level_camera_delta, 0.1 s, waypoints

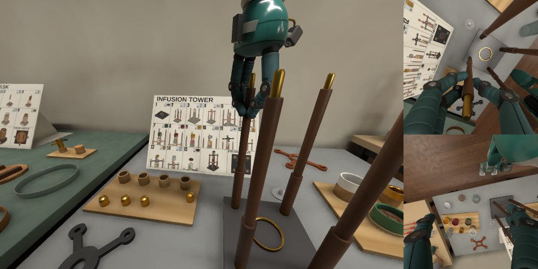R 329 -91 -37, 1 100 0, -96 1 27, 126, tips 0 -75 146, 12 74 147, -12 74 147. L 87 53 247, 1 100 0, 31 0 -95, 1, tips 0 10 144, 12 -13 146, -12 -3 144. Base. Head 15 23. Camera 1073, 0 39 92, 100 0 0

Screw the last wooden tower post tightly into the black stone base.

R500500500501500500500t500500500i500500500m500500500 L501498502500532499499t500485493i500519492m500503499 B500500499 E500500
